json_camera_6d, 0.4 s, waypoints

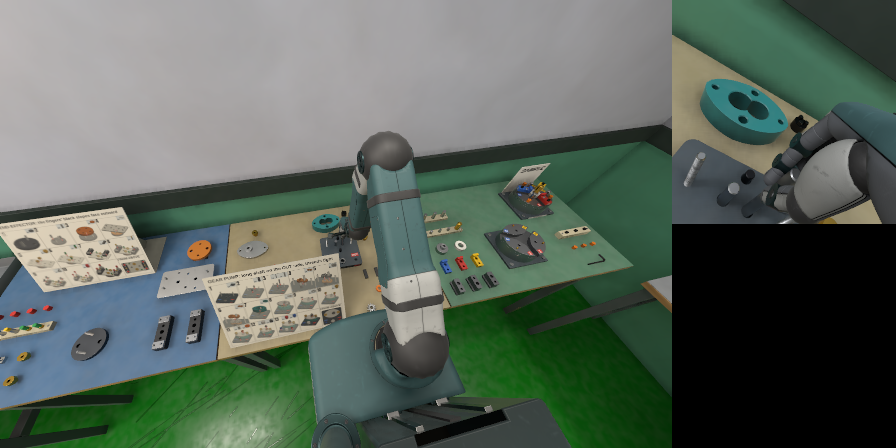R 27 50 976, -14 60 79, -1 -80 61, 1, tips 16 39 124, 22 52 124, 4 57 125. Base. Camera 900, 0 -60 -80
{"arm": {"position": [0.027, 0.050, 0.976], "rotation": [-0.990, -0.077, -0.120, -0.012, -0.796, 0.605], "gripper": 0.001, "thumb": [0.016, 0.039, 0.124], "index": [0.022, 0.052, 0.124], "middle": [0.004, 0.057, 0.125]}, "base": [0.000, 0.000, 0.000]}

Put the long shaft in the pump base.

{"arm": {"position": [0.027, 0.056, 0.985], "rotation": [-0.990, -0.077, -0.121, -0.012, -0.796, 0.605], "gripper": 0.000, "thumb": [0.016, 0.053, 0.119], "index": [0.020, 0.046, 0.122], "middle": [0.005, 0.046, 0.119]}, "base": [0.000, 0.000, 0.000]}
